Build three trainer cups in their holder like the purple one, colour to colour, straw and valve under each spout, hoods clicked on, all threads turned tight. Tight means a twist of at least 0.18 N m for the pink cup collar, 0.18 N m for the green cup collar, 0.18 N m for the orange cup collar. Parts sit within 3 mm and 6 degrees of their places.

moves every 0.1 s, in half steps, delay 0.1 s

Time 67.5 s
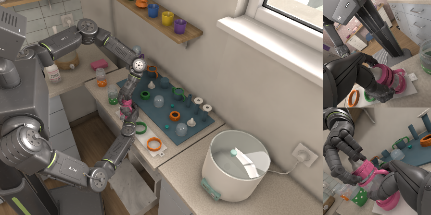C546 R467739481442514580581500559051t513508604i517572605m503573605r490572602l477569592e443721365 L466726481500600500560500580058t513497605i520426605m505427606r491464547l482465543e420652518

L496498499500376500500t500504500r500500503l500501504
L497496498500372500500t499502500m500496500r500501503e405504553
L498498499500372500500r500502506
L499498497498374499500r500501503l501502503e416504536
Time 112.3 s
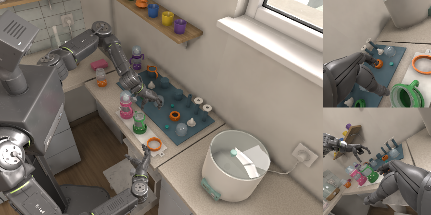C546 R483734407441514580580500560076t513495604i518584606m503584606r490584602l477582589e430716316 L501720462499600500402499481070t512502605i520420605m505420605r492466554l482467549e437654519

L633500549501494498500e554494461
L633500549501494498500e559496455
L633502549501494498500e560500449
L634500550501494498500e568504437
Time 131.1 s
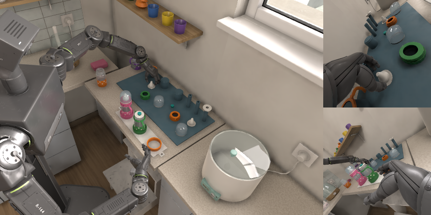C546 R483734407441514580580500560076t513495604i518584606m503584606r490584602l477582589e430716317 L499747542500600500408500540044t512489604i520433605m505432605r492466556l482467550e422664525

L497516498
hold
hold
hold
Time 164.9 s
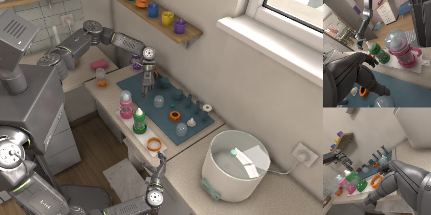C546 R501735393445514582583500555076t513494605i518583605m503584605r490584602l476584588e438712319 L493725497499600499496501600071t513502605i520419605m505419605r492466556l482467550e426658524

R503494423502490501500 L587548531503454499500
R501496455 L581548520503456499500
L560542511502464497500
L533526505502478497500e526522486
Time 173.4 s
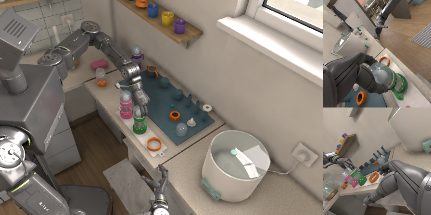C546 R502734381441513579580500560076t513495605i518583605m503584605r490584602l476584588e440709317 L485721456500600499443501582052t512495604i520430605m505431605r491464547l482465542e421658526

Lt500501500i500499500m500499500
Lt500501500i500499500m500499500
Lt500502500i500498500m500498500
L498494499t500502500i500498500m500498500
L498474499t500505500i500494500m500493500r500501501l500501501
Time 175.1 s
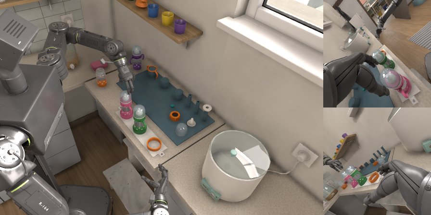C546 R502734381441513579580500560076t513495605i518583605m503584605r490584602l476584588e440709317 L463707488501600499440501580070t512502604i520420606m505420605r491466555l482467550e377662526

L422518611502496501500
L422526611502496501500e426504468
L420528610501496503500e439486472
L420528610502496501500e451466477
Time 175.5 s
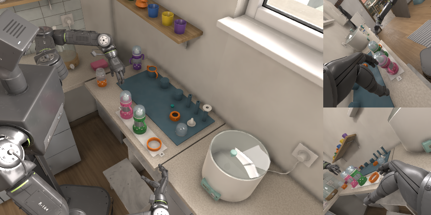C546 R502734381441513580580500560076t513495605i518583605m503584605r490584602l476584588e440709317 L452710504501600499438501579070t512502604i520420606m505420605r491466555l482467550e365664521

L420528610502496501500e462458482
L420528610502494501500e476448489
L422528611e490452493
L423528610503494502500e498456499
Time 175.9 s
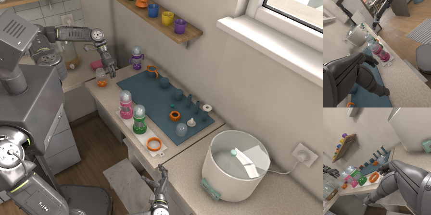C546 R502734381441513580580500560076t513495605i518583605m503584605r490584602l476584588e440709317 L438715523501600499436501577070t512502604i520420606m505420605r491466555l482467550e358659517

L427528603e507476504
Re503494495 L439534585e508492506
L454538563502498501500
L471532536502498501500
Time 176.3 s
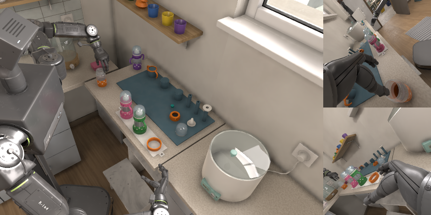C546 R502734381441513579580500560076t513495605i518583605m503584605r490584602l476584588e440708317 L425721542500600499434501575070t512502604i520420606m505420605r491466555l482467550e358654517

hold
hold
hold
hold
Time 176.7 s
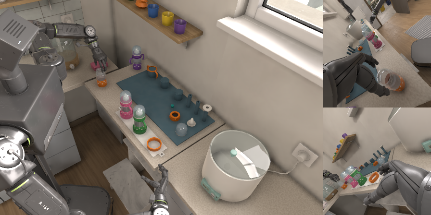C546 R502734381441513580580500560076t513495605i518583605m503584605r490584602l476584588e440708317 L423724545500600500434500575070t512502604i520420606m505420605r491466555l482467550e359655518

L497524498t500495500i500504500m500504500
L497546498
L498546499
L498526499503500499500t500495500m500502500
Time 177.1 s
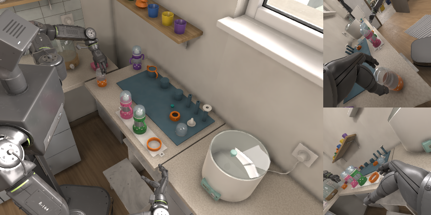C546 R502734381441513580580500560076t513495605i518583605m503584605r490584602l476584588e440709317 L423728545500600500434500575062t512498604i520423606m505423605r491466555l482467550e359656518

Lt501488500i500505500m500506499r500500498l500500498
Lt500501500i500501500m500501500r501500500l500499500
Lt500503500m500499500
Lr500500501l500500501
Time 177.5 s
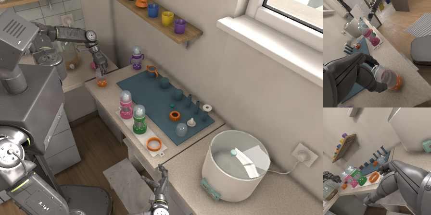C546 R502734381441513580580500560076t513495605i518583605m503584605r490584602l476584588e440709317 L423731545500600501434499575056t513494605i520425606m505426605r492466555l482467550e360658518

Lt500497500i500502500m500503500
R498498499 L498498499500498500500t500490500i500508500m500510500
Lt500488500i500511500m500512500
Lt500489500i500510500m500512500
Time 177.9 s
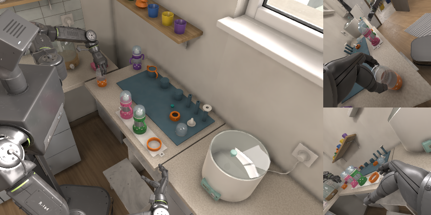C546 R502734381441513579580500560076t513495605i518583605m503584605r490584602l476584588e440709317 L423731545500600501433499574048t513490605i520430606m505431605r492466555l482467550e360658518

Lt500502500i500508500m500503500
Lt500494499i500501499l500500499
L499494497t501485498i499503499m500504498r500500498l500500498
L502476494t502478496i499504499m500506498l501500498
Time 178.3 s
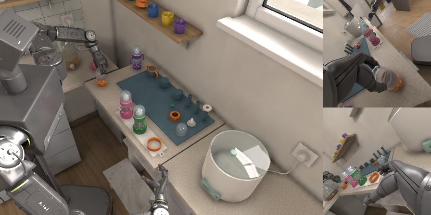C546 R502734381441513580580500560076t513495605i518583605m503584605r490584602l476584588e440708317 L423730545500600501433499574043t512490605i520434606m505435606r492466555l482467550e360658518

L506458487t502481497i499507499r500500497l501500498
L519454472t501481497i499511499m500511498l501499498
L535464454r500500498
L557478432r500500498l500500498
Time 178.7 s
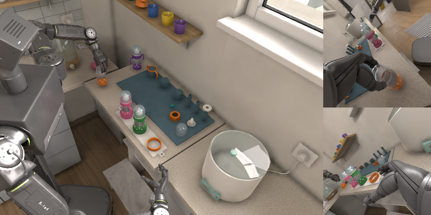C546 R502734381441513579580500560076t513495605i518583605m503584605r490584602l476584588e440708317 L425725543500600501433499574041t513487605i520433605m505435605r492466552l483467547e358655518

L576488418t501481496r500500498l500500498
L589492408
L598494406m500509498r500500498l500500498
L604494408
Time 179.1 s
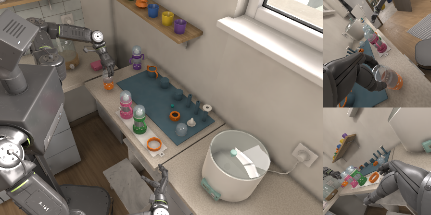C546 R502734381441513579580500560076t513495605i518583605m503584605r490584602l476584588e440708317 L438723530499600501433499574041t513487605i520433606m505435605r492466550l482466545e361653519

L608494413
L612494418r500499498l500499499
L616494423
L619494425
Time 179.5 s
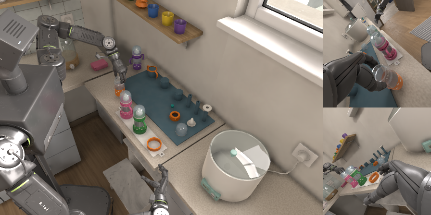C546 R502734381441513580580500560076t513495605i518583605m503584605r490584602l476584588e440709317 L457722515499600501433499574041t513487605i520433606m505435605r492466548l482466544e373652524

L619494425
L619494425
L616494423r500499499l500499499
L613494416
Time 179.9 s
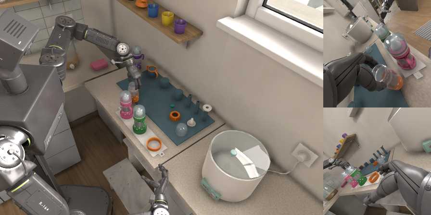C546 R502734381441513580580500560076t513495605i518583605m503584605r490584602l476584588e440709317 L480721502499600501433499574041t513487605i520433606m505435605r492465547l482465543e397655529

L607494410
L596494398
L584492390
L568492379
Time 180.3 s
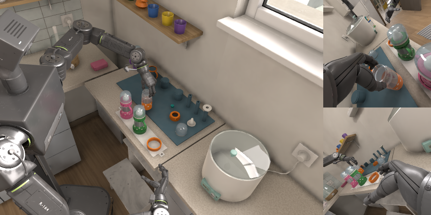C546 R502734381441513580580500560076t513495605i518583605m503584605r490584602l476584588e440709317 L496721488499600501433499574041t513487605i520433606m505435605r492465547l482465542e411658528

L553492372e595512469
L534494364e587508466
L522494361e585504462
L507494359
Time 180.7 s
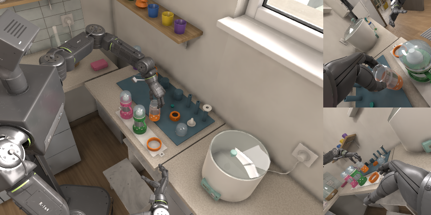C546 R502734381441513579580500560076t513495605i518583605m503584605r490584602l476584588e440708317 L506720464499600501433499574041t513487605i520433606m505435605r492465547l482465542e431661522

L499492360
L490494366
L486496376498502499500
L486508397
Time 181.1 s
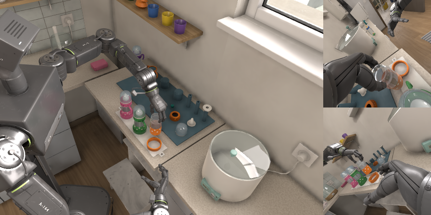C546 R502734381441513579580500560076t513495605i518583605m503584605r490584602l476584588e440709316 L506719443500600501433499574041t513487605i520433606m505435605r492465547l482465542e441662516

L489518423
L492520454
hold
L496502495
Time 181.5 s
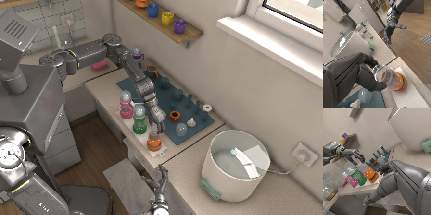C546 R502734381441513579580500560076t513495605i518583605m503584605r490584602l476584588e440709316 L505722431500600501434499575041t513487605i520433606m505435605r492465547l482465542e449665510

hold
hold
L497504501
L499512502
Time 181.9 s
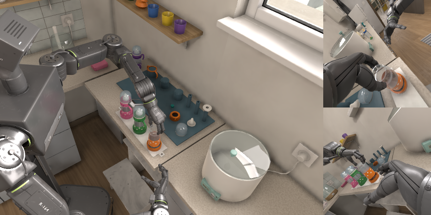C546 R502734381441513580580500560076t513495605i518583605m503584605r490584602l476584588e440709316 L504722431500600500434500575041t513487605i520433606m505435605r492465547l482465542e449665510

L499520502
L499526502
L497528501
L498528499e507504493
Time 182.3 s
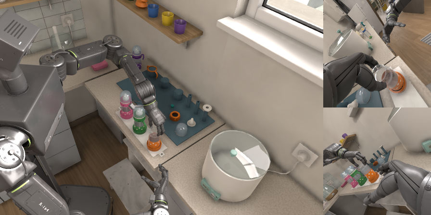C546 R502734381441513580580500560076t513495605i518583605m503584605r490584602l476584588e440709316 L505726431500600500434500575041t513487605i520433606m505435605r492465547l482465542e449666510

L498520499e506500494
Le506498494
hold
hold
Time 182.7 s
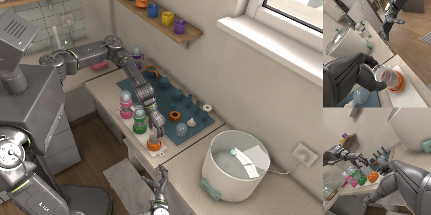C546 R502734381441513580580500560076t513495605i518583605m503584605r490584602l476584588e440709316 L505729431500600500434500575041t513487605i520433606m505435605r492465547l482465542e450667509

Lt501486498i500507499m500507498
L498500499500502500500t500495500i500503500m500502500
Lt500501500i500499500m500499500
Lt500501500i500498500
Lt500501500i500498500m500498500
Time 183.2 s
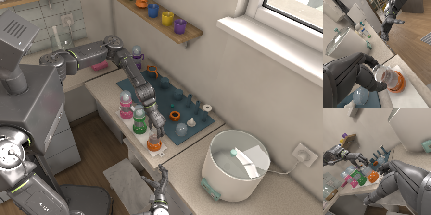C546 R502734381441513580580500560076t513495605i518583605m503584605r490584602l476584588e440709316 L505729431500600500434500575044t513490605i520432606m505434606r492465547l482465542e450667509

L497496501t500502500i500497500m500497500
L499478509500494500500t500505500i500495500m500493500r500500501l500501501
L502458523500490500500t500510500i500490500m500489500r500501503
L507454543500486500500t500512500i500488500m500487500r500502506l500502504
L512464565501484498500i500492500
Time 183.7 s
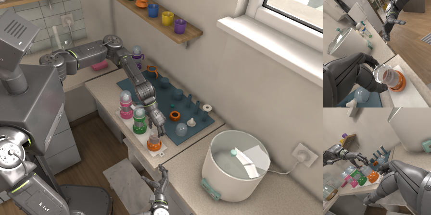C546 R502734381441513580580500560076t513495605i518583605m503584605r490584602l476584588e440709316 L505725433500600500432500573059t512496605i520424606m505425606r492465548l481466543e447665511

L519482591500478500500l501501505
L523496611500476500500r500500502
L526504625500472500500r500500502l501500503
L525508629501472498500
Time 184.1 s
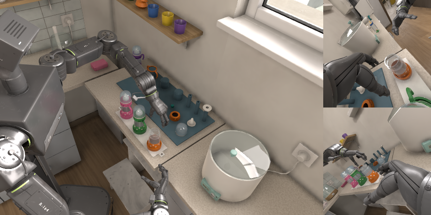C546 R502734381441513580580500560076t513495605i518583605m503584605r490584602l476584588e440709316 L508722446500600500424500565073t512503605i520418606m505418606r492467553l482467548e441663516

L521508631503472499500r500500502
L518510632502472501500
L516508633502472501500
L512510635500472500500
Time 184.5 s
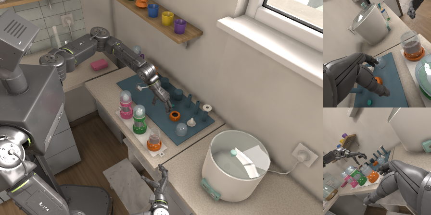C546 R502734381441513580580500560076t513495605i518583605m503584605r490584602l476584588e440709316 L512724469500600500415500552073t512503605i520418606m505418606r492467555l482467550e432663521

L507508634501472498500
L503508634501472498500
L498508633503472499500
L496508634503472499500
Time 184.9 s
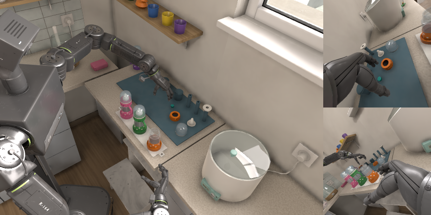C546 R502734381441513580580500560076t513495605i518583605m503584605r490584602l476584588e440709316 L514726492500600500407500537073t512503605i520418606m505418606r492467555l482467550e424662524

L491508633503470499500
L487510633500470500500
L482508632500470500500
L478508632501472498500
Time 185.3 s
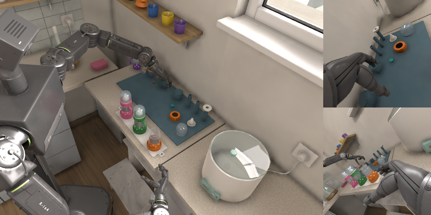C546 R502734381441513580580500560076t513495605i518583605m503584605r490584602l476584588e440709316 L512728515500600500402500521073t512503605i520418606m505418606r492467555l482467550e419661526

L473506631503472499500
L472508630503472499500
L468508628503472499500
L466510628500472500500
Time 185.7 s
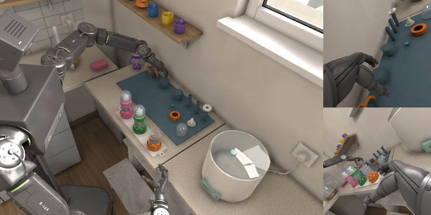C546 R502734381441513580580500560076t513495605i518583605m503584605r490584602l476584588e440709316 L508729538500600500400500504073t512503605i520418606m505418606r492467555l482467550e416661527

L466508624502472501500
L467510615503474499500e524508497
L472518594503478499500
L478524569503482499500
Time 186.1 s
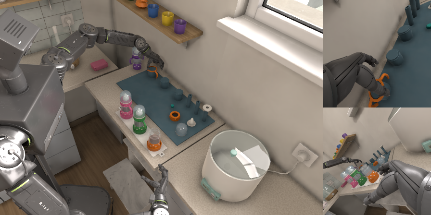C546 R502734381441513580580500560076t513495605i518583605m503584605r490584602l476584588e440709316 L503731559499600499401499488073t512503605i520418606m505418606r492467555l482467550e417662526

L488522540
hold
hold
L497498498
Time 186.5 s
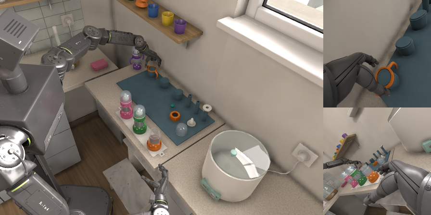C546 R502734381441513580580500560076t513495605i518583605m503584605r490584602l476584588e440708317 L500735569499600500402499480073t512503605i520418606m505418606r492467555l482467550e421664525

hold
L497500498
L498518496
L498534496
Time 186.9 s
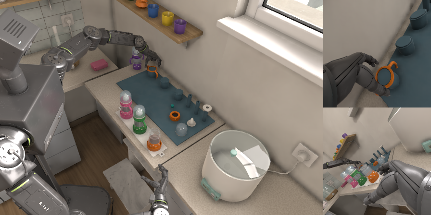C546 R502734381441513579580500560076t513495605i518583605m503584605r490584602l476584588e440708317 L500735569499600500402500480073t512503605i520418606m505418606r492467555l482467550e421664525

L498534496
hold
L498504496501498498500
hold
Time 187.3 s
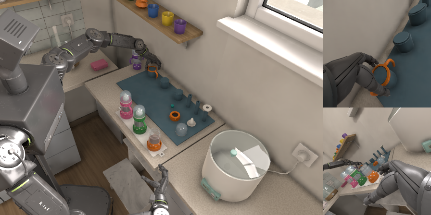C546 R502734381441513580580500560076t513495605i518583605m503584605r490584602l476584588e440708317 L500741569499600500402499480073t512503605i520418606m505418606r492467555l482467550e423667524

hold
hold
hold
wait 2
L499496497
